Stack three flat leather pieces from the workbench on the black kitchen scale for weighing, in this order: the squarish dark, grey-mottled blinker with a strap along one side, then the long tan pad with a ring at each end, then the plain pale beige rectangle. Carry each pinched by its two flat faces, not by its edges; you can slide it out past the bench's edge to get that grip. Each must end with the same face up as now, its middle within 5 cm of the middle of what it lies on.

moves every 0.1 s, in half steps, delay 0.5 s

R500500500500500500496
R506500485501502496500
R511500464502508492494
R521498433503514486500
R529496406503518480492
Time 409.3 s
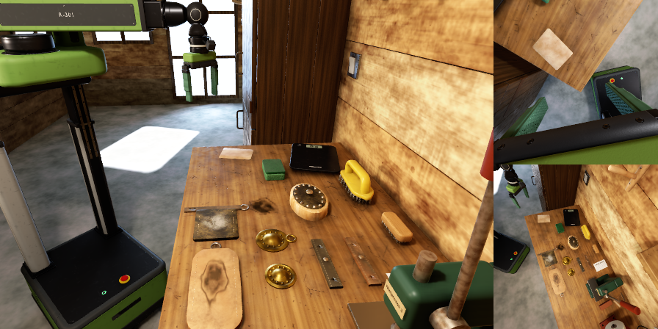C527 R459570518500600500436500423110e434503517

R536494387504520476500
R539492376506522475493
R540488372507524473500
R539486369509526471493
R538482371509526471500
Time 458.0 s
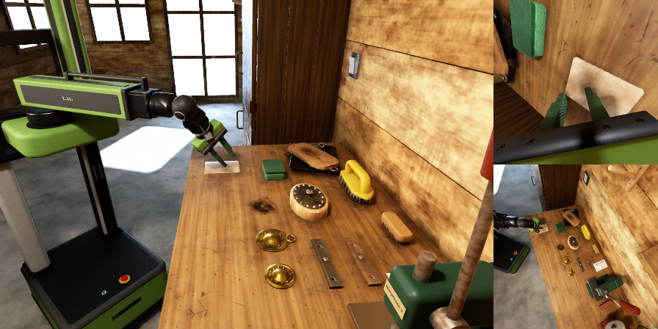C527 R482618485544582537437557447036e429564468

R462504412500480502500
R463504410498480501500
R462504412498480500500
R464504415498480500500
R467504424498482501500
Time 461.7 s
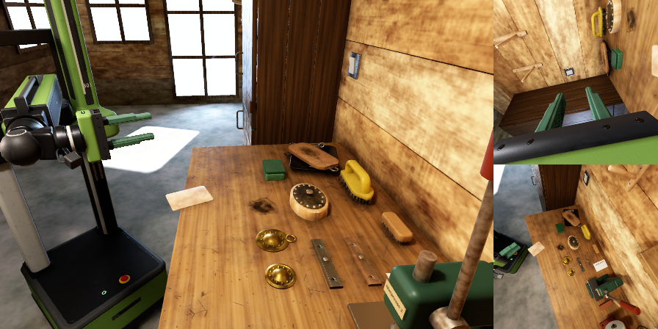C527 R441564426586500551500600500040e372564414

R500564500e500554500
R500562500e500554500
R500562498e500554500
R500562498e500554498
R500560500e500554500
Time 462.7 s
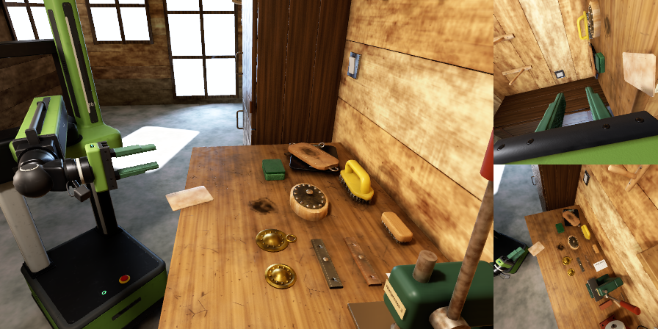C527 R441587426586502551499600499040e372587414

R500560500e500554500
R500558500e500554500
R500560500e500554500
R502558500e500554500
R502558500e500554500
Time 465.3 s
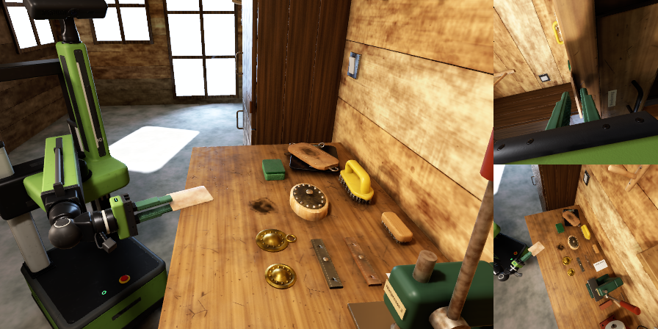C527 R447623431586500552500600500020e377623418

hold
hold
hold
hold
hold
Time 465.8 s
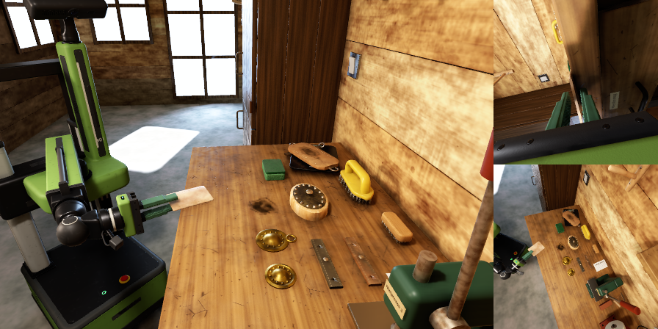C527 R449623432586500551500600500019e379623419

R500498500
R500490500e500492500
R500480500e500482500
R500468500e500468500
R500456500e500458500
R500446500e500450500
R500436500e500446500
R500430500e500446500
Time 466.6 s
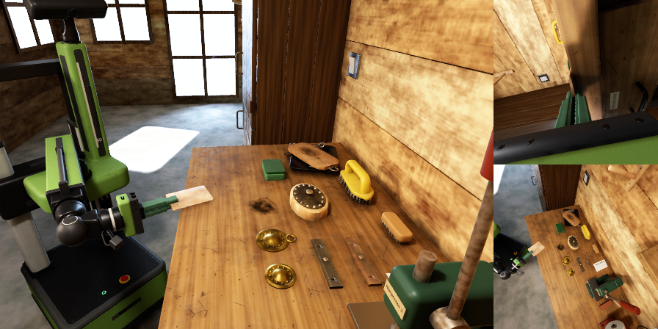C527 R449622432586500551500600500003e379621419

R500432500e500446500
R500438500e500446500
R500442500e500446500
R500440500e500446500
R500438500e500446500
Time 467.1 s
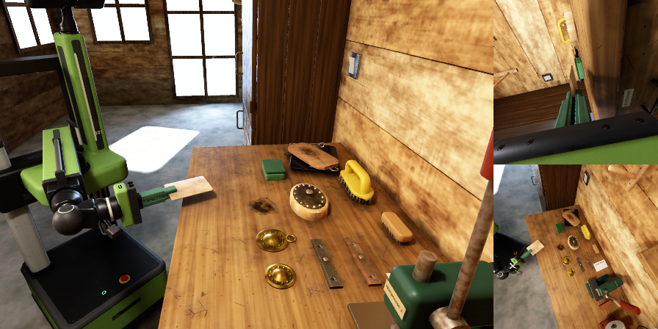C527 R449611432586500551501600500003e379610419

R500438500e500446500
R500440500e500446500
R500442500e500446500
R500440500e500446500
R500440500e500446500
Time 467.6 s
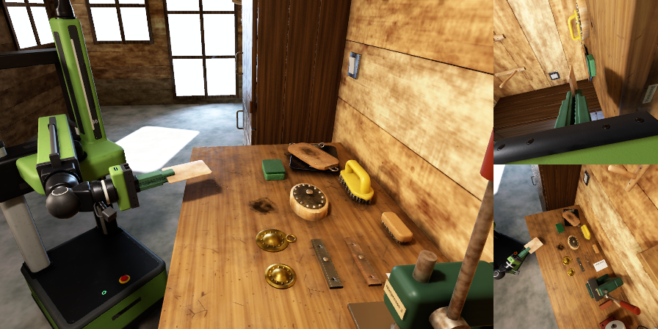C527 R449598432586499551501600501003e379598419

R500440500e500446500
R500440500e500446500
R500442500e500446500
R500440500e500446498
R500440500e500446498
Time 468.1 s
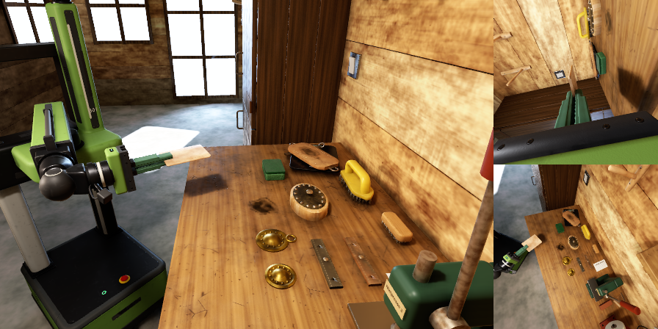C527 R449586432586499551501600501003e379585419

R500442500e500446498
R500448500e500446498
R500458498e500452498
R500470498e500466498
R500484500
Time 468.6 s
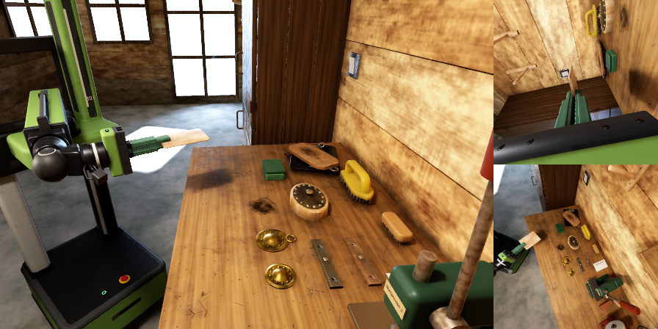C527 R449573432586499551501600500003e379573419

hold
hold
hold
R520502511
R542508523499500504500
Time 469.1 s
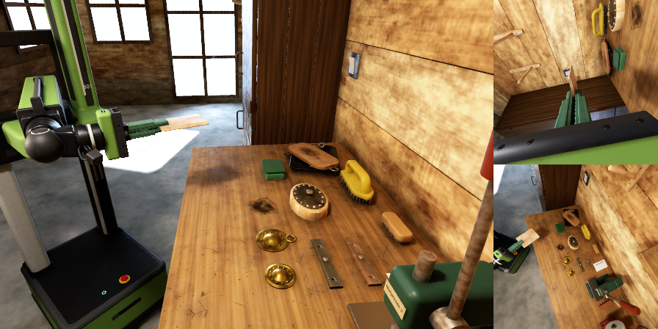C527 R449564432586500551500600500003e379564419

R570514540499500506500
R588518551496500507500
R600520560496500507500
R608522564496500507500
R610522564496500509500
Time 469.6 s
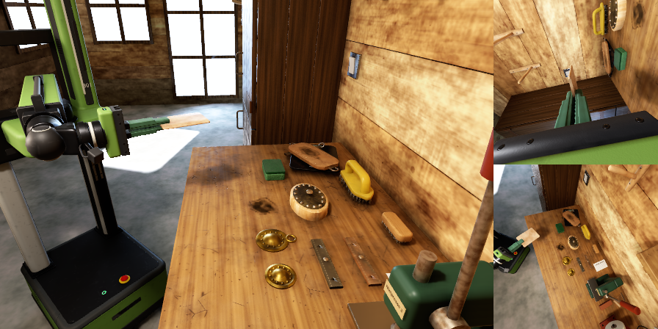C527 R452564434586501552499600500003e381564420

R612524565496500509500
R612524565496500509500
R612526565494502509500
R610528564493502511500
R609528566493502511500
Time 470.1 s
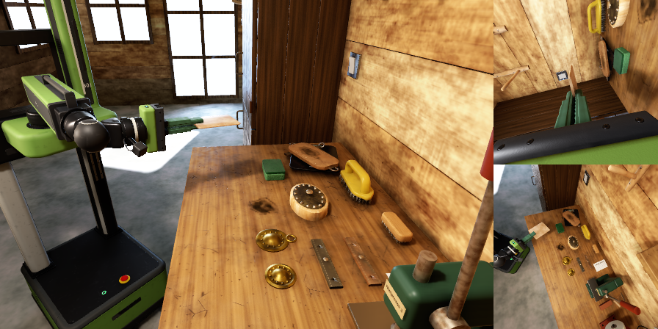C527 R474568446585507552493600497003e400564430

R610530564493500511500
R610532564493500513500
R610536564492500515500
R608538564492500515500
R608542562492500517500
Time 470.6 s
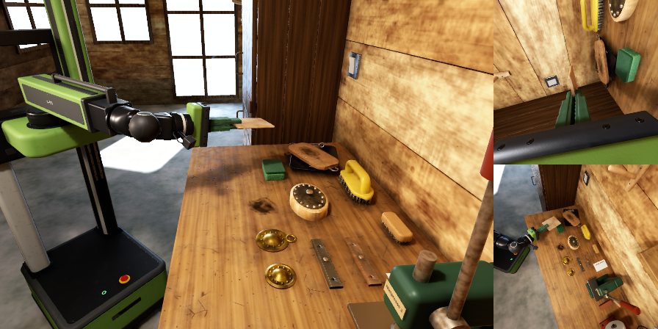C527 R499574461584516551486599493003e422564441

R606544562489502518500
R603546559489502518500
R594542554490502516500
R576534544492500515500
R556526531493500511500
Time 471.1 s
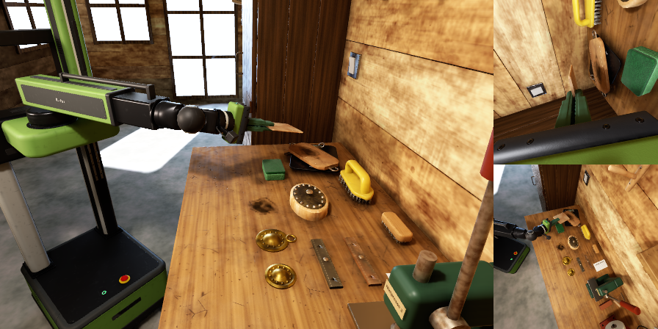C527 R523582475582528551475596487003e446564452

R533516518
hold
hold
hold
R507514504497500505500
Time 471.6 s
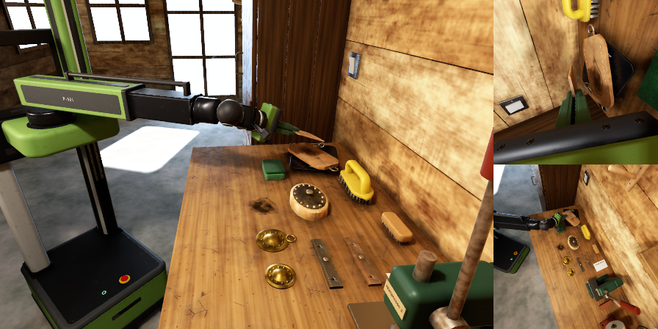C527 R543591486578540548464592481003e467564462

R513528505495498511500
R518538509492498517500
R518540509492498517500
R513532505492500515500
R509524504493500511537
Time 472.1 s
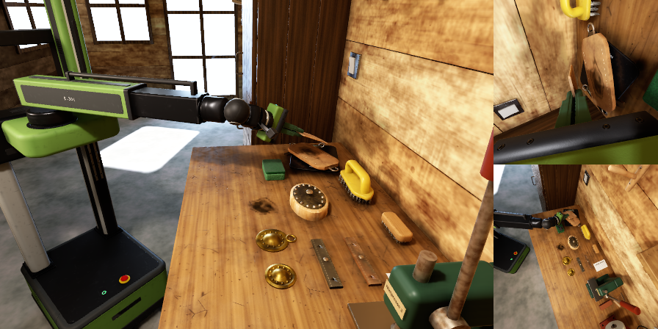C527 R545592487577542547463591480003e469564463

hold
hold
R500502500
hold
hold
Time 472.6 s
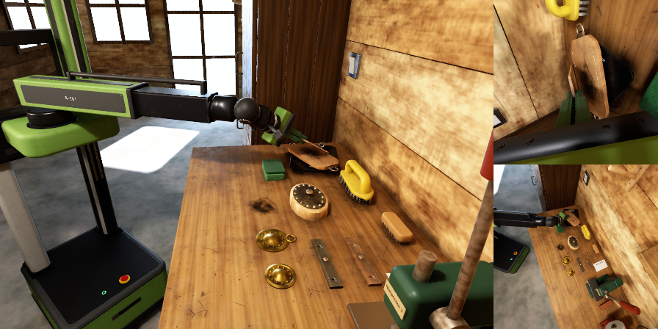C527 R548599489571553545453585474009e476564465

R500502500
R498510500497498503500
R496520499492498508500
R494530499489498512500
R495534497488498514500
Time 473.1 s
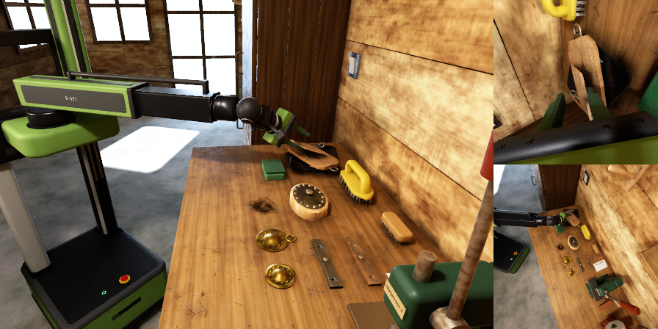C527 R548600489571555545452584474040e477564466

R493534496488498516500
R493534494488498516500
R495530497488498514500
R495526497491500512500
R489520493494500509500
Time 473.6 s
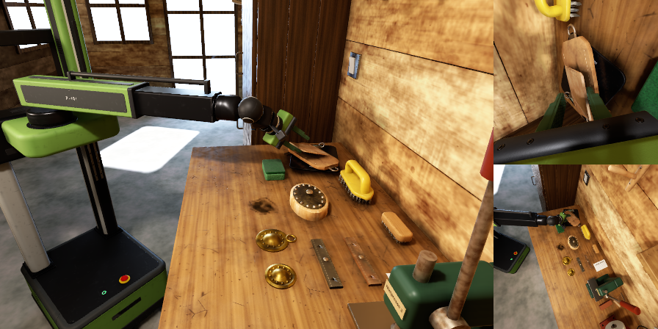C527 R547605489567561543448579469040e479564467

R482512489494500507500
R473504483498500501500
R466494479500500498500
R465490477503500495500
R468488478503500495500
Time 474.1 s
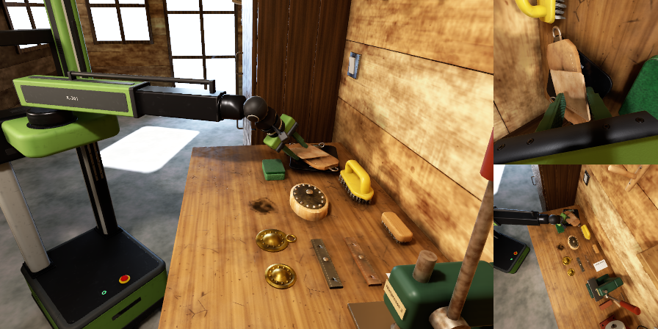C527 R546611488560570538441571462040e481564468

R481492487
R491496494
hold
hold
hold
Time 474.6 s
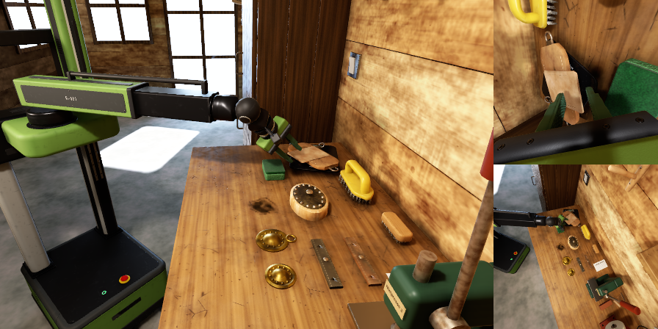C527 R539610483561569538442572463040e474564465

R490488498503500495500
R481474495509500488500
R465456491513500481500
R453442488516500475500
R444430486520500470500
R436422482523500467514
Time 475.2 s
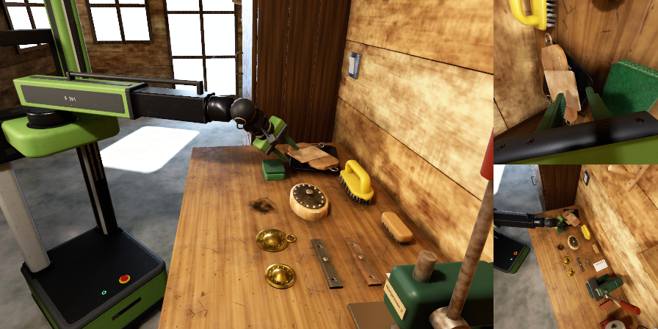C527 R538609483562568539443573463040e472564464

R429416478523500467500
R426412475523500467523
R426414473521500466500
R430420474518498469505
R441434479516498475500
